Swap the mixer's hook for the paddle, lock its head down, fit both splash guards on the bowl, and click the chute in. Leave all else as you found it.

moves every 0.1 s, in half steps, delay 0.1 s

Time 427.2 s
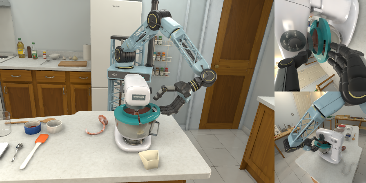C521 R539607494416553490553585506055t500459676i530538678m500537678r470538679e532504571

R492478497m500502500
R483486494
R479494493
R481498494
R489500496
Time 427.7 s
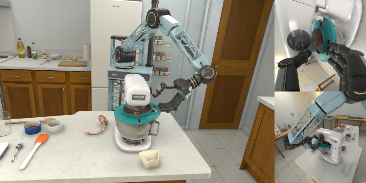C521 R536603493416553490553585506056t500459676i530538678m500538678r470538679e530501572

hold
hold
R497500501
hold
hold
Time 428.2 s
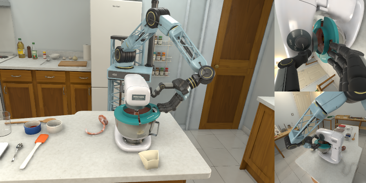C521 R535603493416553489553585506056t500459676i530538678m500538678r470538679e530501572

hold
R500502500
R500506500
R500508500
R498510499
R498510499
R498510499
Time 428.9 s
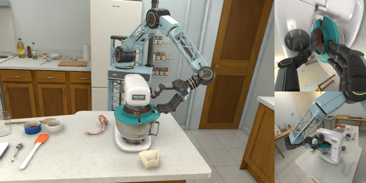C521 R535605492416553489553585506056t500459676i530538678m500538678r470538679e530502571

R500510500
R499510502
R499510502
R500508500
R500506500
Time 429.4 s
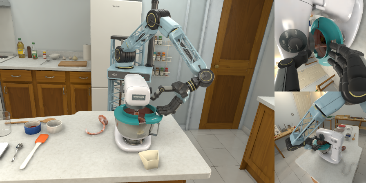C521 R535608493416553490553585506056t500459676i530538678m500538678r470538679e531504571

hold
hold
hold
hold
hold
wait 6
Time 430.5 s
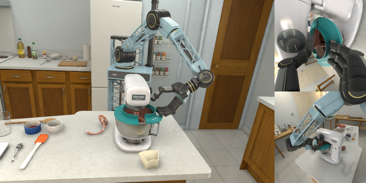C521 R535609493416553489553585506056t500459676i530538678m500538678r470538679e531504571

R506500502501500492500i500501500m500501500r500501500
R513500504503500480500t500499500i500502500m500502500r500503500
R517502506504500468500
R517508506505500460500
R509514503506500456500t500499500
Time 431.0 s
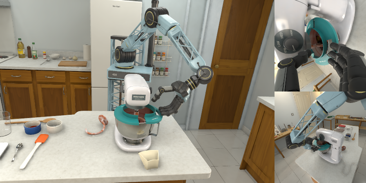C521 R538609493426566491566575508058t500458676i530540678m500540678r470540679e524498572

R503520505506500456500
R497522503505500460500
R495520503503500465500
R494518500503502472500
R492514499503502473500
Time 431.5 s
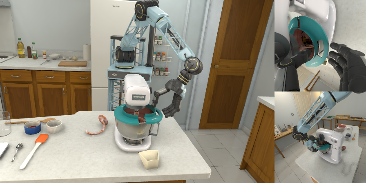C521 R539615494452588494587548511059t500458676i530540678m500540678r470541679e509490572

R490514499503500478500
R489512501503498480500
R494510500503500484500
R496506501502500488500
hold
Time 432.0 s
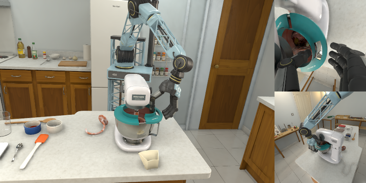C521 R538618494468595496594532512059t500458676i530540678m500540678r470541679e500488572

R498502499
hold
hold
Rt500501500r500499500
Rt500504500i500496500m500496500r500495500
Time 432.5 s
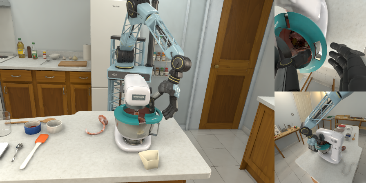C521 R537619494470595496594531512059t500458676i530540678m500540678r470541679e499488572

Rt500505500i500495500m500495500r500494500
Rt500505500r500494500
Rt500505500i500495500m500495500r500494500
Rt500506500i500495500m500495500r500494500
Rt500506500i500495500m500495500r500494500
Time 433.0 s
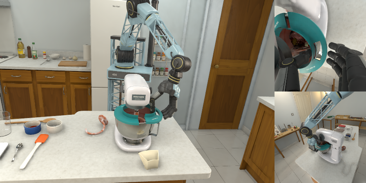C521 R537619494470595496594531512046t500464676i530533678m500533678r470532679e499488572

Rt500501500i500495500m500495500r500494500
Ri500495500m500501500r500494499
Ri500495500m500501500r500499499
Ri500495500
Rt500504499i500500499m500498500r500498500
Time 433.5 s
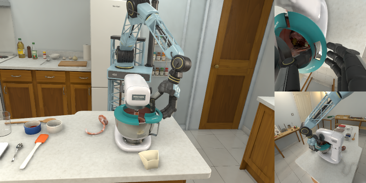C521 R538619494470595496594531512046t500464676i530527678m500533678r470528678e499488572

Rt500507498i500500499m500496499r500495499
Rt500510498i500498499m500495499r500494499
Rt500509498i500496499
hold
hold
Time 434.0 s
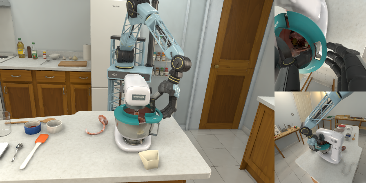C521 R537619494470595496594531512042t500466676i530528678m500532678r470528678e499488572

hold
hold
hold
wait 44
R500498500499502504500
R500498500497502508500
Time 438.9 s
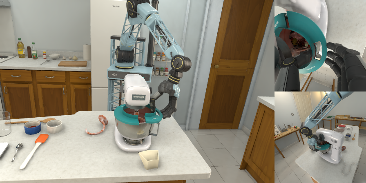C521 R537619494469595496594531512042t500466676i530528678m500532678r470528678e500488572

R498498499498502512500
R494498500497502514500
R492500499498502512500
R490500499
R492502499
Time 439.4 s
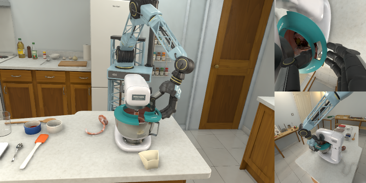C521 R536619494460592495591540509042t500466676i530528678m500532678r470528678e504489572

hold
R500502500
hold
hold
hold
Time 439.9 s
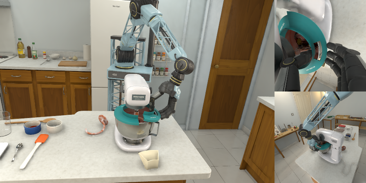C521 R535619493460592495591540509042t500466676i530528678m500532678r470528678e504489572

R500500500t500505499i500497500r500496499
Rt500502500i500499500m500499500r500499500
R500498500t500499500i500501500m500501500r500501500
hold
Rt500499500i500501500m500501500r500501500
R499498502499500502500t500499500i500501500m500501500r500501500
R501494503499498508500t500497500i500503500m500503500r500503500
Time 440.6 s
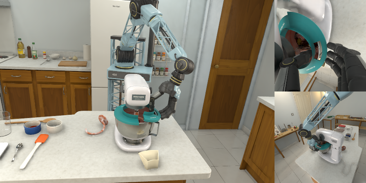C521 R535619493460592495591540509046t500464676i530529678m500533678r470529678e504489572

R505488504499494516500t500493500i500508500m500506500r500509500
R509484503497492527500i500508500m500506500r500509500
R511484504497494533500t500497500m500503500
R515492505496496537500
R516502503493498540500
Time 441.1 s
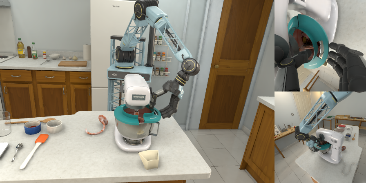C521 R537615494443582491581558513057t500459676i530538678m500539678r470538679e516493572

R517508506492500542500
R515508505494500542500
R511510504494500538500e565558490
R509508505494500530500
R505504504496500518500
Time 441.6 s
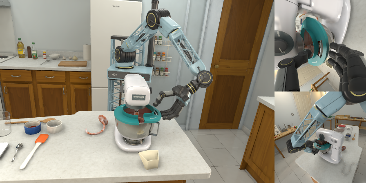C521 R540617495419557487557582509057t500459676i530538678m500539678r470539679e534507570

hold
R498500499
hold
hold
R498500499
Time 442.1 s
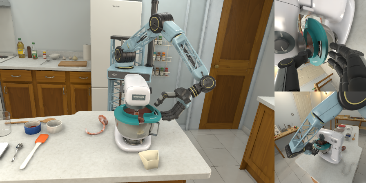C521 R541617496416553487552585508057t500459676i530538678m500539678r470539679e536508570

hold
hold
hold
hold
hold
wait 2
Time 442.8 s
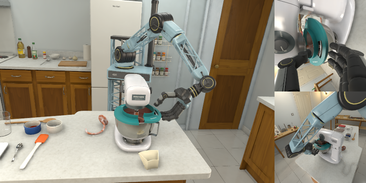C521 R541617496416553487552585508057t500459676i530538678m500539678r470539679e536508570

hold
hold
R496506501
R492512499
R486510497
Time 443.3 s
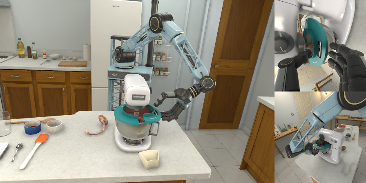C521 R540618496416553487552585508057t500459676i530538678m500539678r470539679e535508570

R482504498
R485492499
R492482499
R497476501
R496476501
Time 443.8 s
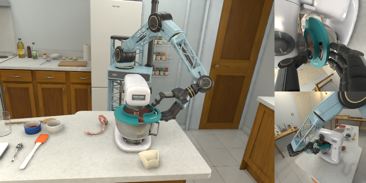C521 R537616495416553487552585508057t500459676i530538678m500539678r470539679e534506571

R492484499
R486492497
R484498497
R482500498
R487504500
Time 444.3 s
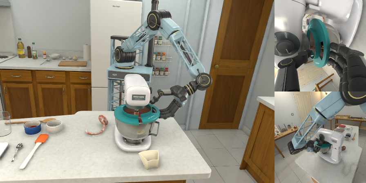C521 R534614495416553487552585508057t500459676i530538678m500539678r470539679e532504571

R494510500
R506510500
R514508503
R520502504
R520500504
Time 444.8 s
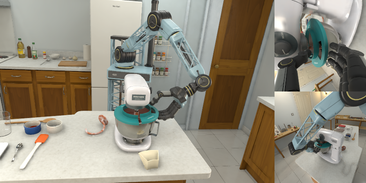C521 R535616495416553487552585508057t500459676i530538678m500539678r470539679e533505571

R514498503
hold
hold
R498500499
hold
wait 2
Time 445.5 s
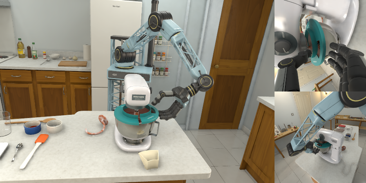C521 R537616495416553487552585508057t500459676i530538678m500539678r470539679e534506571

hold
hold
hold
hold
hold
R500488500
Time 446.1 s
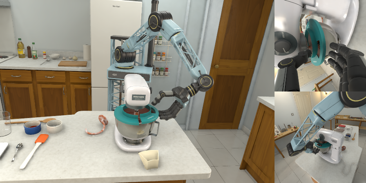C521 R537616495416553487552585508057t500459676i530538678m500539678r470539679e534506571

R502478501
R500476500
R496482501
R488490498
R484496497
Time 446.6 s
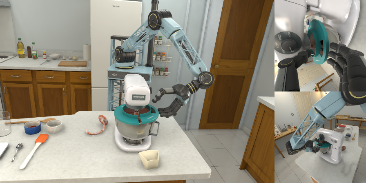C521 R537611495416553487552585508057t500459676i530538678m500539678r470539679e533503572

R486500497
R490502499
R494502500
hold
hold
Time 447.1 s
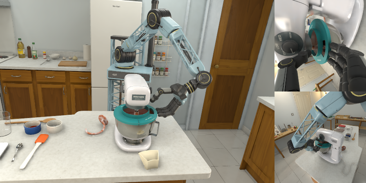C521 R534611495416553487552585508057t500459676i530538678m500539678r470539679e532503572

hold
Rm500499500
hold
R499498502
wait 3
Rm500499499
hold
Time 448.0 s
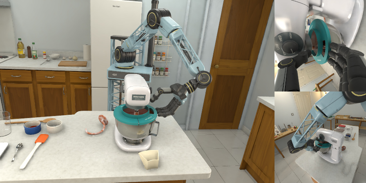C521 R534611495416553487552585508057t500459676i530538678m500539678r470539679e532503572

hold
hold
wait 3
Rm500500501
hold
R504500501
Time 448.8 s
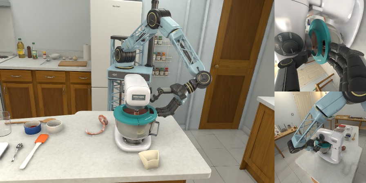C521 R534611495416553487552585508057t500459676i530538678m500539678r470539679e532503572

R509500503
R516498503
R520496503
R520496503
R518496502
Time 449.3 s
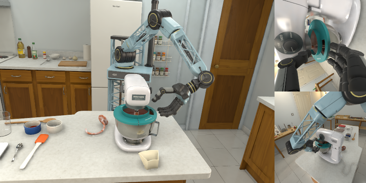C521 R538611496416553487552585508056t500459676i530538678m500538678r470539679e534504573

R510498501
hold
R500500500
hold
hold
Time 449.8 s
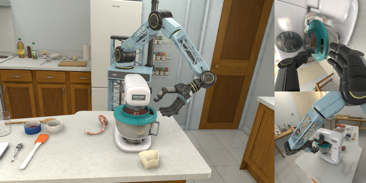C521 R540611496416553487552585508056t500459676i530538678m500538678r470539679e534504573

hold
hold
hold
R509496503
R522490503
R540482501499502497500
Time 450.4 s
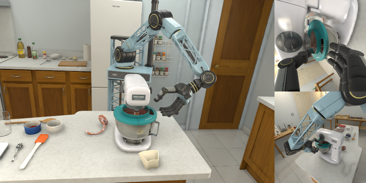C521 R541610496416553487552585508056t500459676i530538678m500538678r470539679e535504573

R547478492494504494500t500502500i500498500m500498500r500497500
R530474468482512485500t500506500i500495500m500494500r500494500
R504474438470522477500t500509500i500492500m500491500r500491500e478502484
R478484408460534468500t500511500i500489500m500489500r500489500
R462500394456542462500t500511500i500489500m500494500r500494500
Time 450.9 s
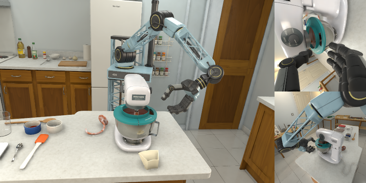C521 R548604487422561487563577488044t500464676i530533678m500532678r470532679e533506570

R460520392453546457500t500506500i500495500m500494500r500494500
R462538394455548458500t500501500i500499500m500499500r500498500
R462556399457552458500t500504499i500499500m500496499r500496499
R464574406461554458500t500502500m500498500
R465588415465556459500t500503499m500498499
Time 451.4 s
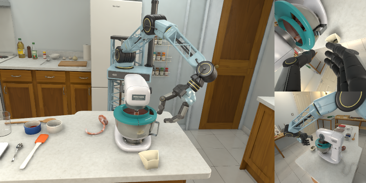C521 R539614460443582490566537434029t500473676i530525678m500525678r470525678e522515558

R468596424469554460500t500505498i500497499m500497499r500497499
R475598437476550465500t500501500i500499500m500499500r500500501
R479592451481544468500
R486570466487532477500m500501501r500501501
R490546480490518486500
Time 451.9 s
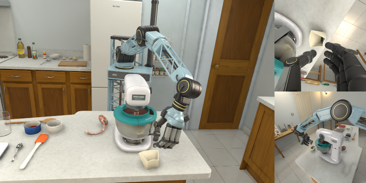C521 R533637443466594491535504406025t500475675i530524678m500523678r470524678e514530548

R497522491494508492500
hold
R500502500
R497500501500500500500
hold
